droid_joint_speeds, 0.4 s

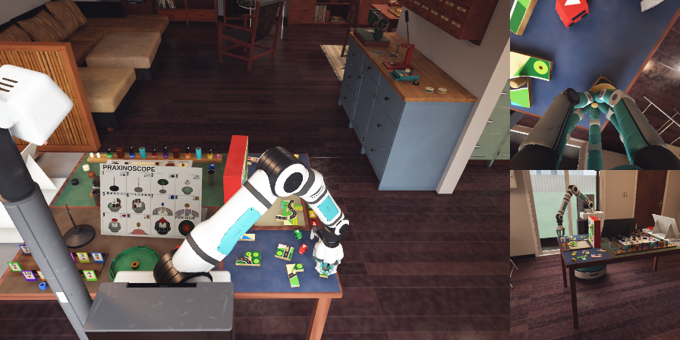R joints 57 46 100 0 33 65, 351 -457 804, 0 0 -100, -53 -85 0, 7, tips 0 -12 146, 11 -3 147, 7 9 147, -7 9 147, -11 -4 147. Torso joints 689. Base. Camera -452 -154 1880, 80 -3 -60, -2 -100 2

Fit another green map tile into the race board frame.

[-0.09, -0.19, 0.03, 0.00, 0.16, -0.03, 1.00, 0.000, 0.008, -0.005, -0.012, 0.003, -0.011, -0.008, -0.011, -0.011, 0.008, -0.011, -0.009, 0.012, 0.004, -0.010, 0.000, 0.000, 0.000, 0.000]
